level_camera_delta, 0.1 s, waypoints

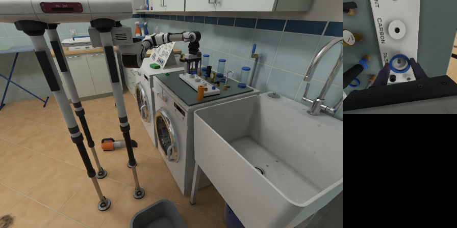R 146 367 1152, -1 100 -1, -86 -1 -51, 54. Base. Camera 1307, 0 53 85, 100 1 0

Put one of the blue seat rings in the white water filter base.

R500510499500500500491 B500500500
